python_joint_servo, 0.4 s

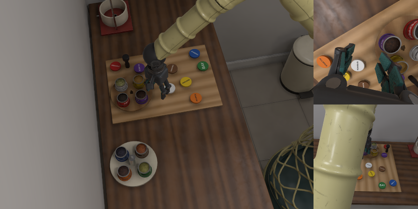R joints 145 20 -17 99 -8 -42 -51, 702 -530 94, 0 0 -100, 51 -86 0, 64. Torso joints 598. Base. Camera 974 215 1341, -16 -47 -87, -91 41 -5
arm.servo_j([2.524, 0.349, -0.303, 1.731, -0.135, -0.725, -0.882])
arm.gripper.move(0.064)
torso.move(0.598)
base.move(0.000, 0.000, 0.000)

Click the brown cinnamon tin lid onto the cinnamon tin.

arm.servo_j([2.592, 0.430, -0.427, 1.806, -0.177, -0.671, -0.981])
